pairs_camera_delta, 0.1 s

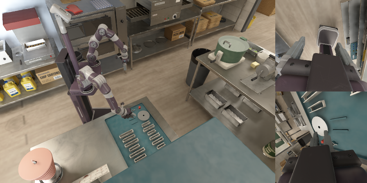R -38 225 1514, 63 34 70, -71 62 34, 18. L -135 -281 1820, 0 67 75, -1 75 -67, 94. Base. Camera 1398, 0 -67 -75

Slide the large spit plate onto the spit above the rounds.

R: position x=+16 y=-10 z=+26 rotation rx=-1.0 ry=-8.3 rz=-3.3 | L: position x=+0 y=+0 z=+0 rotation rx=+0.0 ry=+0.0 rz=+0.0 | base forward=+0 left=+0 turn_left=+0.0
